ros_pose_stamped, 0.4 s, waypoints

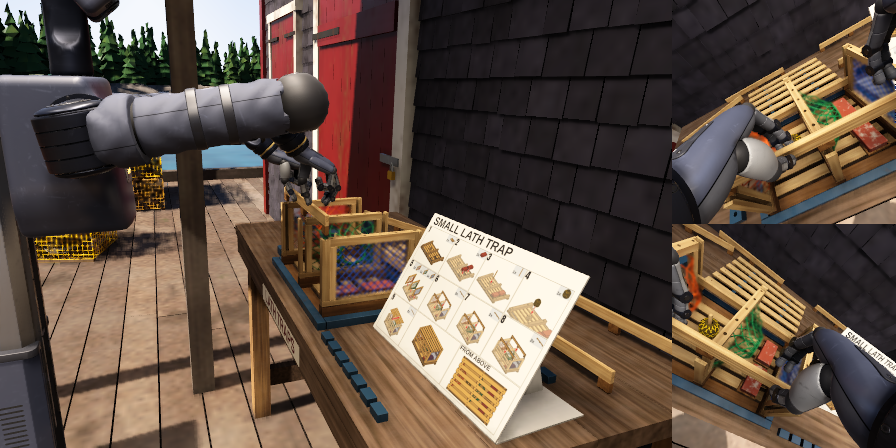R 540 42 279, 0 7 -100, 100 -3 -1, 25, tips 15 27 124, 23 68 125, 7 67 125, -10 40 66, -22 39 59. L 544 204 252, 7 -24 -97, -99 5 -9, 4, tips 15 -37 125, 23 -56 126, 7 -55 126, -10 -43 55, -22 -41 51. Base. Camera 146 -1054 545, 36 89 -27, 93 -37 2
right_pose: {position: {x: 0.5401, y: 0.0416, z: 0.2788}, orientation: {x: -0.716, y: -0.697, z: -0.021, w: 0.025}}
right_gripper: {position: 0.0252}
right_thumb: {thumb_x: 0.0149, thumb_y: 0.0273, thumb_z: 0.1240}
right_index: {index_x: 0.0232, index_y: 0.0676, index_z: 0.1250}
right_middle: {middle_x: 0.0065, middle_y: 0.0675, middle_z: 0.1251}
right_ring: {ring_x: -0.0100, ring_y: 0.0403, ring_z: 0.0661}
right_little: {little_x: -0.0217, little_y: 0.0387, little_z: 0.0592}
left_pose: {position: {x: 0.5441, y: 0.2043, z: 0.2524}, orientation: {x: 0.679, y: -0.723, z: 0.112, w: 0.056}}
left_gripper: {position: 0.0036}
left_thumb: {thumb_x: 0.0150, thumb_y: -0.0368, thumb_z: 0.1246}
left_index: {index_x: 0.0231, index_y: -0.0558, index_z: 0.1257}
left_middle: {middle_x: 0.0069, middle_y: -0.0551, middle_z: 0.1259}
left_ring: {ring_x: -0.0101, ring_y: -0.0433, ring_z: 0.0555}
left_little: {little_x: -0.0218, little_y: -0.0415, little_z: 0.0507}
base: {forward: 0.0000, left: 0.0000, turn_left: 0.000}

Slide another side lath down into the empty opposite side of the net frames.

right_pose: {position: {x: 0.5396, y: 0.0418, z: 0.2523}, orientation: {x: -0.716, y: -0.697, z: -0.022, w: 0.025}}
right_gripper: {position: 0.0259}
right_thumb: {thumb_x: 0.0150, thumb_y: 0.0266, thumb_z: 0.1239}
right_index: {index_x: 0.0233, index_y: 0.0673, index_z: 0.1250}
right_middle: {middle_x: 0.0066, middle_y: 0.0674, middle_z: 0.1252}
right_ring: {ring_x: -0.0100, ring_y: 0.0398, ring_z: 0.0665}
right_little: {little_x: -0.0216, little_y: 0.0387, little_z: 0.0589}
left_pose: {position: {x: 0.5439, y: 0.2034, z: 0.2519}, orientation: {x: 0.679, y: -0.723, z: 0.114, w: 0.056}}
left_gripper: {position: 0.0000}
left_thumb: {thumb_x: 0.0172, thumb_y: -0.0588, thumb_z: 0.1162}
left_index: {index_x: 0.0215, index_y: -0.0454, index_z: 0.1215}
left_middle: {middle_x: 0.0056, middle_y: -0.0444, middle_z: 0.1200}
left_ring: {ring_x: -0.0104, ring_y: -0.0427, ring_z: 0.0555}
left_little: {little_x: -0.0212, little_y: -0.0410, little_z: 0.0516}
base: {forward: -0.0001, left: 0.0000, turn_left: 0.000}
